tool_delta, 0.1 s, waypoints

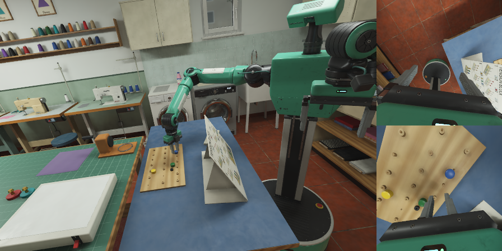R -158 616 937, 1 100 0, 68 0 73, 28. L 340 258 417, 0 100 0, -86 0 50, 110. Base. Camera 1511, -5 44 90, 99 12 0

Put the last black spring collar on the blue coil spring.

R469442508501501514500 L500499500500500500500 B500500500
